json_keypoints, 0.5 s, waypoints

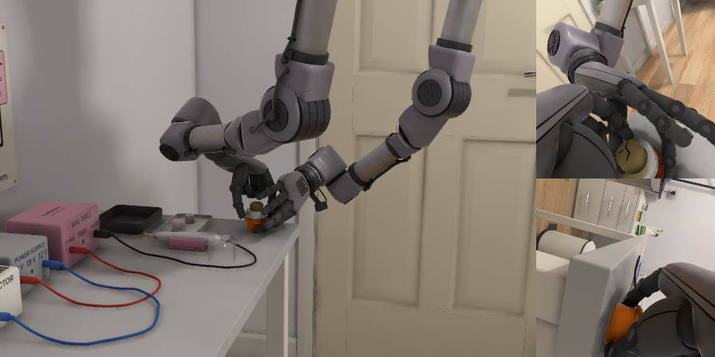R 352 72 17, 55 73 -41, -79 62 4, 68, tips 20 36 125, 24 86 126, 5 153 102, -20 145 97, -43 116 92. L 346 78 44, -19 3 -98, 15 99 0, 32, tips 15 -14 125, 23 -78 126, 5 -43 73, -11 -40 65, -27 -38 59. Base. Camera -679 1114 455, 67 -70 -23, -72 -69 0
{"right": {"points": [286.4, -15.3, 66.8, 386.9, 44.9, 15.6, 317.4, 99.3, 19.4], "thumb": [19.8, 36.0, 125.3], "index": [24.0, 85.7, 125.8], "middle": [5.0, 153.1, 101.8], "ring": [-20.1, 144.6, 97.4], "little": [-42.9, 116.1, 92.4]}, "left": {"points": [369.6, 74.3, 161.2, 350.2, 103.6, 43.6, 342.3, 52.7, 43.6], "thumb": [15.1, -14.2, 124.6], "index": [23.3, -78.2, 125.5], "middle": [5.0, -43.3, 73.3], "ring": [-11.4, -40.4, 65.4], "little": [-27.1, -37.9, 59.0]}, "base": [0.0, 0.0, 0.000]}

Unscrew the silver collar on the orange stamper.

{"right": {"points": [286.4, -15.8, 66.5, 381.3, 49.0, 15.8, 323.1, 94.4, 18.9], "thumb": [22.3, 55.5, 119.0], "index": [22.4, 66.2, 124.1], "middle": [5.0, 152.5, 102.4], "ring": [-19.8, 144.6, 97.5], "little": [-43.4, 117.0, 91.4]}, "left": {"points": [363.9, 60.9, 161.8, 360.1, 96.5, 44.5, 328.7, 56.6, 44.4], "thumb": [15.0, -14.3, 124.6], "index": [22.8, -78.6, 125.5], "middle": [5.0, -43.3, 73.4], "ring": [-11.6, -40.6, 65.1], "little": [-27.5, -38.2, 58.7]}}
